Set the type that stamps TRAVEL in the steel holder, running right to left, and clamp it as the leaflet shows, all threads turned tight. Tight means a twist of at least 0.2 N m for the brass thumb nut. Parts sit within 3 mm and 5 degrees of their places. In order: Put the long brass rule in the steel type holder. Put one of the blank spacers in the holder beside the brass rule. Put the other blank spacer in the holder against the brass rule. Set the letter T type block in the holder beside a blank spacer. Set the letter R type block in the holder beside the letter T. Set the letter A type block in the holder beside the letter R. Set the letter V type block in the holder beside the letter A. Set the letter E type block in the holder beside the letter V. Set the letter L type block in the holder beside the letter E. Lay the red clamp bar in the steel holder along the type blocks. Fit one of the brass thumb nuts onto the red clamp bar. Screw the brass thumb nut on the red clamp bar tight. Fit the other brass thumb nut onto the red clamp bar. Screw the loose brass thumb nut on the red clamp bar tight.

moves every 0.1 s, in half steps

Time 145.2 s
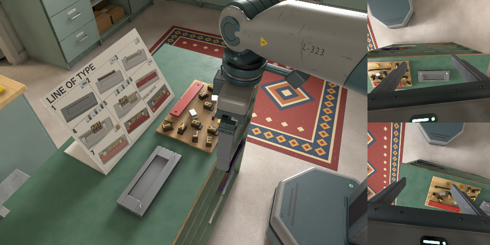C548 R565634458500600500463500407128e616555526 L523620339500600500464500407128e578540275

R502498502 L504498502
hold
L502498500
L502496498502496502500
L502496494504494502500
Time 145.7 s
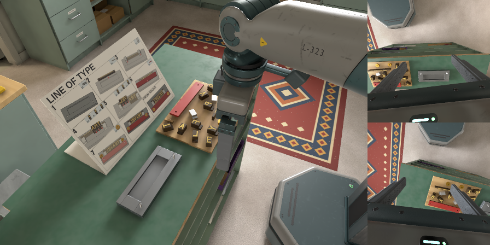C548 R565634458500600500463500407128e616555525 L523620339500600500464500407128e579540275

R504498500 L502496490506490502500
L502496488508488502500
L500496486512484504500
L500496484514482504500
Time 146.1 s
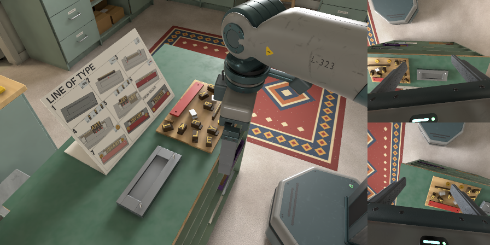C548 R565634458500600500463500407128e616555525 L523620337499600505470504405128e581543270

L500496482516480504500e521524466
L498496482516478504500
L498498484520476504500
L498500484522474504500
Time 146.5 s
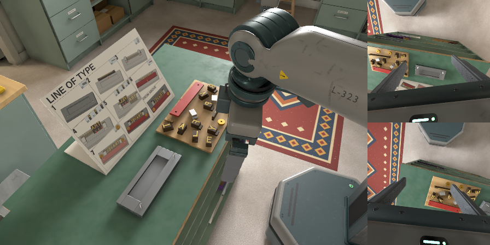C548 R565634458500600500463500407128e616555525 L522619334495599515482514403128e585548263

L498502486524472504500e527554454
L498502488526470502500e529558453
L498504494530470499500e527564455
L498504498532470499500
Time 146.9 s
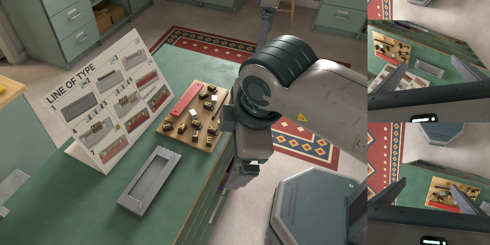C548 R565634458500600500463500407128e616555526 L521620331491595529499529404128e591558255

L496506506536470497500e521582458
L494508514538470497500
L494508522540470495500e513594468
L493508532540472493500
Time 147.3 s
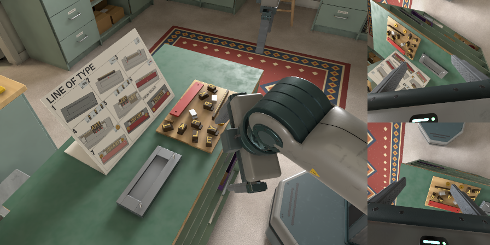C548 R565634458500600500463500407128e616555526 L520622333485587547516549414128e594575247

L493504544542474491500
L493502556544476489500
L493498566548480487500e482618498
L493498574546482485500e474614510
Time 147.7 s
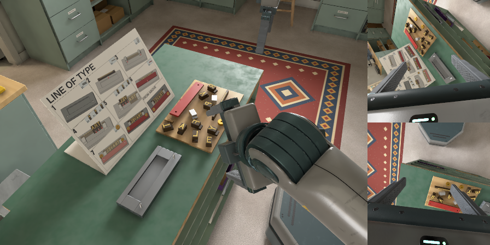C548 R565634458500600500463500407128e616555526 L518622340482576563529565430128e593593245

L495498582544486481500e468610519
L500508584538488477500
L502522584529490471500
L505538582519492468500e449586543
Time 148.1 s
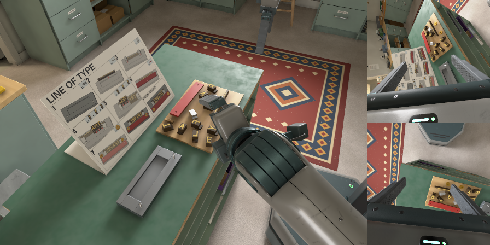C548 R565634458500600500463500407128e616555526 L517624355485560579545575452128e588610249

L509552582511494464500e443570549
L514558584505498462500e441554551
L518560588501500462500e437546555
L522556592497500464500e433538561
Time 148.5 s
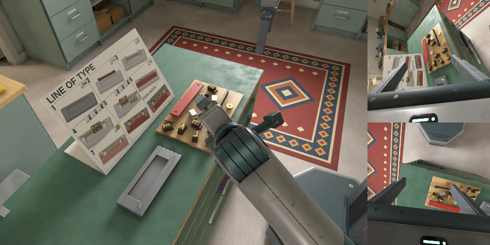C548 R565634458500600500463500407128e616555526 L518634369497558582562565457128e578621257

L526552596493502466500e431532565
L530548597489502468500e429524569
L532544597485504470500e425510573
L534542595483504472500e425502577
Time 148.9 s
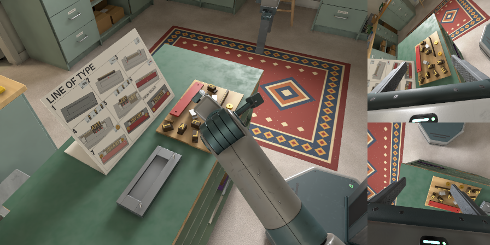C548 R565634458500600500463500407128e616555525 L522643385510561578573549453128e567625268

L536538591480504474500e427494577
L538538587478504478500e429488581
L537536581474504480500e431478581
L537534575472502485500e435468579
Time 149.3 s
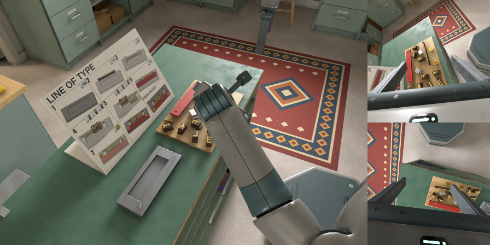C548 R565634458500600500463500407128e616555525 L528650400521569570577532445128e555623281

L533532567470502489500e439462579
L531530557470500491500e445454575
L527528548468500495500e449448575
L523526540466498497500e453442573
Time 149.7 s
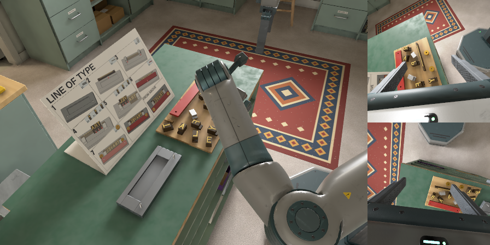C548 R565634458500600500463500407128e616554525 L533655411526578557579516441128e545616294

L519524532466496501500e457442575
L512524524466494503500e463436569
L506522516466494505500e469438565
L500518508468494507500e473432562
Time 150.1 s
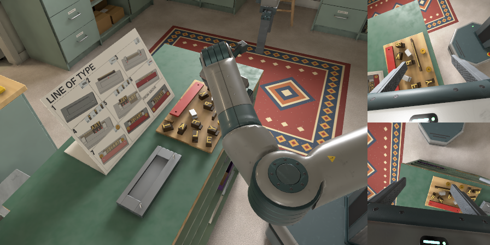C548 R565634458500600500463500407128e616554525 L535660415525588541580505441128e539605305

L496514502468492509500e477436560
L492512496470490511500e483436554
L488508492470490513500e487434550
L486508488472490513500e491436546
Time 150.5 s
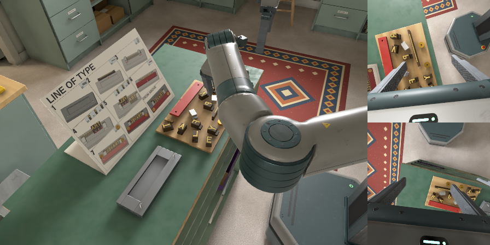C548 R565634458500600500463500407128e616554525 L534663415518595525583499445128e536594314

L484504486474490512500e493442546
L482500484476490512500e495448544
L480498482478490514500e497452540
L480498482482492512500e499458534
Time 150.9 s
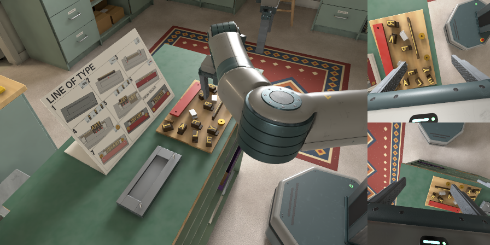C548 R565634458500600500463500407128e616554525 L530663413510599512586497450128e535584321

L482496482484492512500e501460530
L484494484486492510500e501466528
L486494486488494510500e500472526
L488494488490494508500e500478522
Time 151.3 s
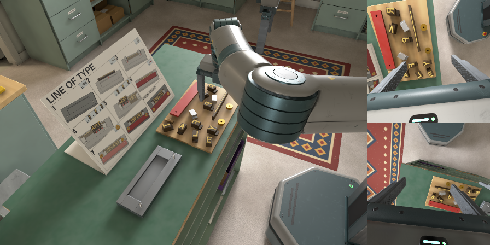C548 R565634458500600500463500407128e616554525 L527663410503600504589499454128e535578325

L490494490492496506500e502478516
L494494492494496504500e500488516
Le500494510
L500498498
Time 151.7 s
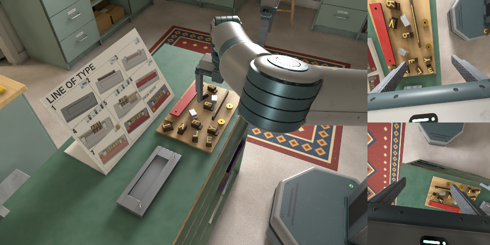C548 R565634458500600500463500407128e616554525 L526663409501600500590499456128e536575327

L500498500500500502500
hold
hold
hold
hold
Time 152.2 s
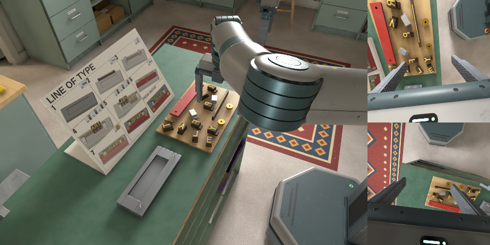C548 R565634458500600500463500407128e616555525 L525663409500600500590500456128e536574327

hold
L504496498
hold
hold
L504498500
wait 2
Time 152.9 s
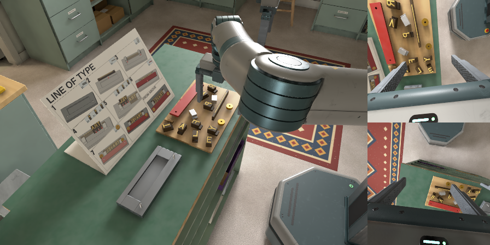C548 R565634458500600500463500407128e616555525 L526662409500600500590500456128e536574326

R522500510 L504508520500500500460
R546500519 L509520542500500500460
R577498533 L513538578500500500460
R599498542 L518552604500500500460
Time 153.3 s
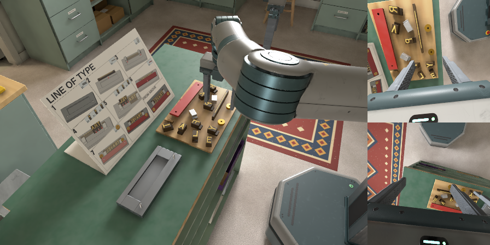C548 R573634461500600500463500407128e620555529 L527666416500600500590500456065e535576332

R613498550e583502563 L520564610500500500460e490542618
R613498550e587502560 L518566598500500500466
R597498540e577504551 L513564568
R575498529e559508537 L509556538
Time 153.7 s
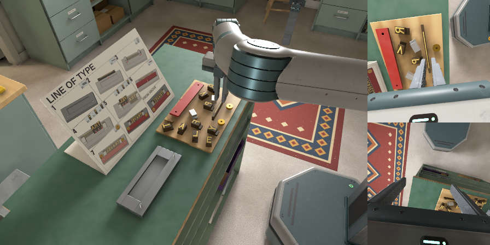C548 R591634470499600500463499407128e635555539 L529678432501600499590499456016e533583350

R544500513 L502538516
hold
R508498498
hold
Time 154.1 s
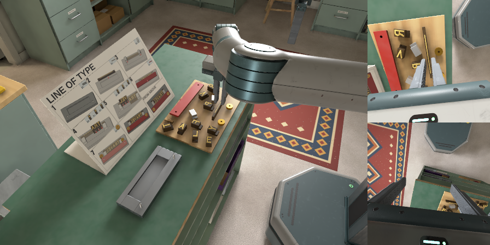C548 R595634471500600500463500407128e639555542 L529681433501600500590499456016e533586353

hold
R502498500
L504492502
L508482508
L517480528
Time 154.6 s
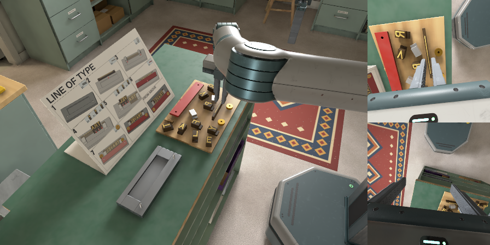C548 R595634471500600500463500407128e640555542 L530680434500600500590500456016e533585353

L529486553
L535498567
L533510565
L525514546
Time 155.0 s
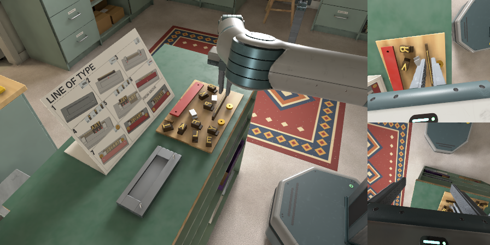C548 R595634471500600500463500407128e639555542 L534680444501600500590499456016e535586363

L514510522502500502500
hold
hold
hold
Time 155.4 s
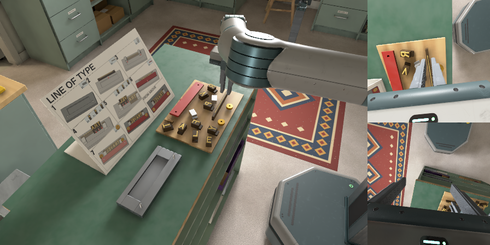C548 R595634471500600500463500407128e639555542 L536681447500600500590500456016e535587365

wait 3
L500498498
L500498496
hold
hold
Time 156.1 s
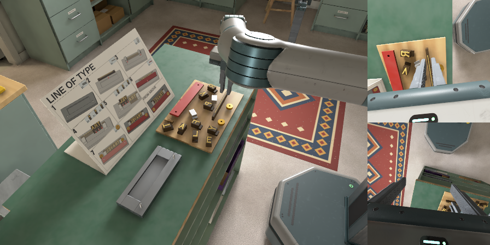C548 R595634471500600500463500407128e639555542 L536681447500600500590500456016e535587365

L500510498
L500522498e500514508
L500532498e500520510
L500530498500502500500e500520508
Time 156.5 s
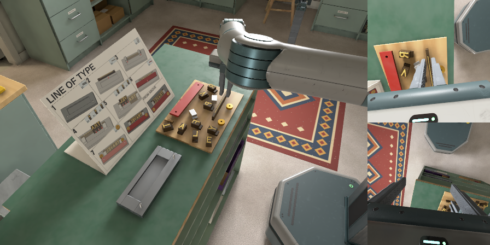C548 R595634471500600500463500407128e639555542 L535685447500600500590500456016e535588366

L502522498e500518506
L502510498e500512504
R502498496 Le500506502
hold
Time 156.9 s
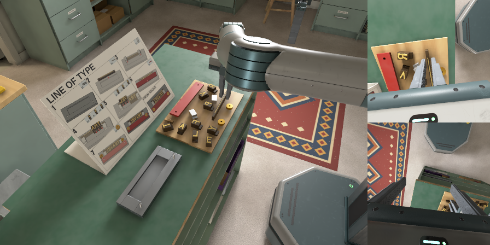C548 R595634471500600500463500407128e639555542 L536687447500600500590500455016e535590366

L502498498500500500484
hold
hold
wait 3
L500476498
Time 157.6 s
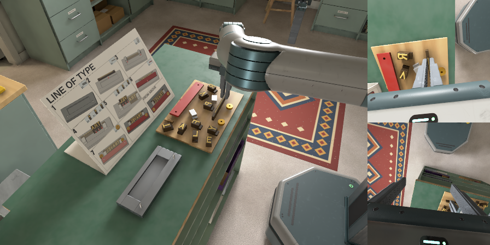C548 R595634471500600500463500407128e639555542 L536687447500600500590500456007e535590366

L500454496
L496428492
L490420482
L471434461e497464462
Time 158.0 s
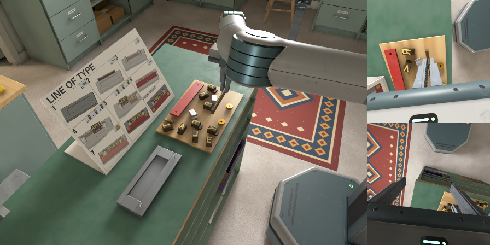C548 R595634471500600500463500407128e639555542 L535678446500600500590500455007e535585364

L449458435498500500500e495474442
L426480407e491492422
L410492390e490500408
L402496378498502502500e492504402
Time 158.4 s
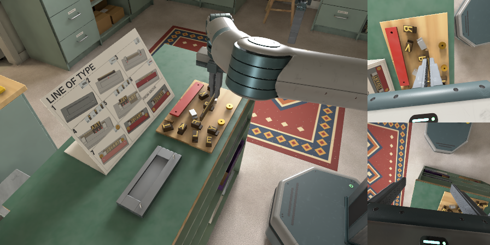C548 R595634471500600500463500407128e639555542 L522673431500600500589500455007e534582351

L400498376496502502500e496510406
L402496376e500508410
L402496378496502502500e503510420
L402496378e505512424
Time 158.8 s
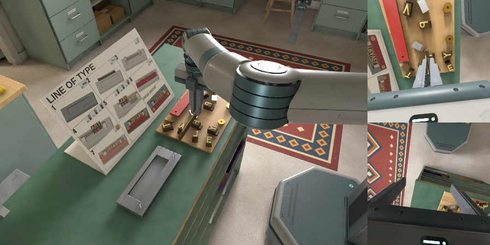C548 R595634471500600500463500407128e639555542 L504673410499600499589500454007e533583335

L402496378e507510432
L400498378498502502500e507514440
L400498378e507516448
L400496378496502502500e507518458
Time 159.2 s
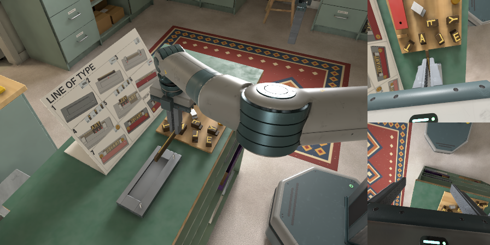C548 R595634471500600500463500407128e639555542 L487673390499600498588500453007e535585323

L404498380e503518472
L416510394e502520484
L430524413
L455536443
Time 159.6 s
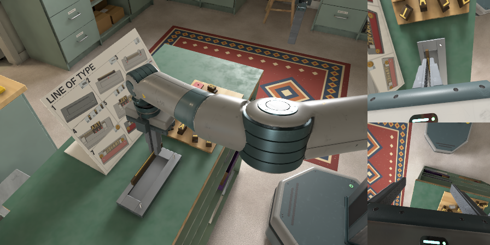C548 R595634471500600500463500407128e639555542 L473676372499600498588499453007e535588318

L475540468
L492530488
hold
hold
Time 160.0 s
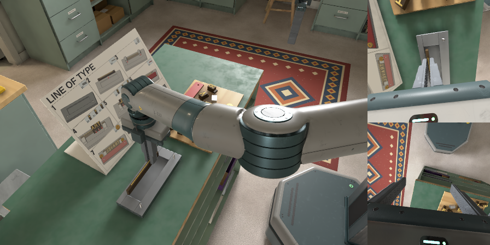C548 R595634471500600500463500407128e639555542 L470681369499600497588500453007e535592318

hold
hold
hold
L504496502
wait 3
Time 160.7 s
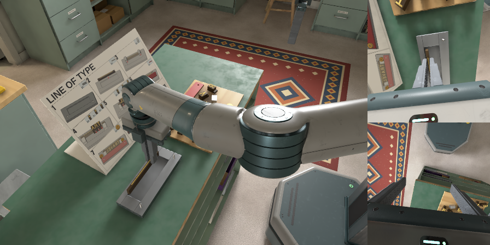C548 R595634471500600500463500407128e639555542 L471681370499600497588500453007e535592318

hold
L500496502
L498498504
L498510506
L500520504498502502500
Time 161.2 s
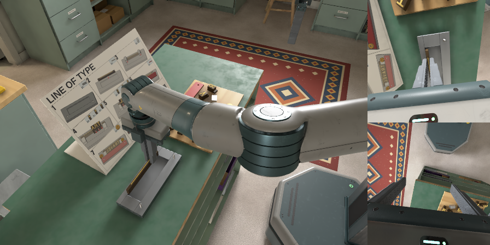C548 R595634471500600500463500407128e639555542 L470682370499600497588500453007e535593319

L502518504
L504510504500500502500
L504504502504500500500
L504504500506500498500
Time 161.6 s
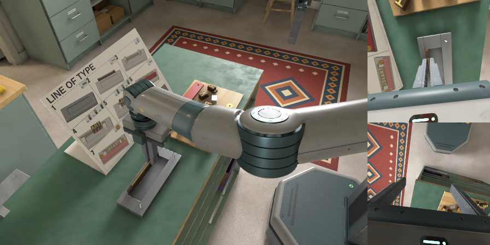C548 R595634471500600500463500407128e639555542 L470685371498600498588500452007e535594319

L500504500506500498500
L498504502
hold
L500498502
